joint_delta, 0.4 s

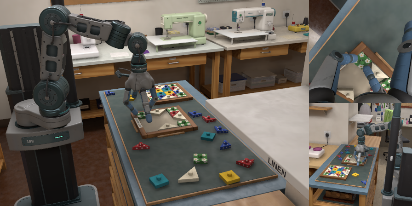R joints -36 -40 5 111 1 65 -14, 271 420 46, 0 0 -100, 0 100 0, 26, tips 0 -23 157, 124 0 138, 0 23 158, -124 0 138. Torso joints 499. Base. Camera 1373 183 547, -89 23 -39, 27 96 -4

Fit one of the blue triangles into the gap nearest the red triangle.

R472474439519502541552505t500498500i500500500m500503500r500500500 B500500500
